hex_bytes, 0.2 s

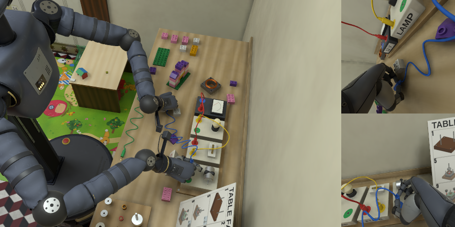R 117 1019 511, 38 73 56, 83 0 -56, 2, tips 19 34 106, 20 57 108, 7 45 62, -10 43 55, -22 42 50. L 17 1101 828, -18 85 49, -94 0 -34, 1, tips 19 -35 106, 18 -58 108, 7 -44 65, -10 -40 58, -21 -40 52. Base. Camera 1104, 3 81 59, 100 -4 0

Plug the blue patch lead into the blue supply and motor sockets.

800800800800800800FFF80080080080080080080080080080080080080080080076D80A6CD8078F5802FEC7FC8218217FA7E981E8007F37F7800800800800800800800800800
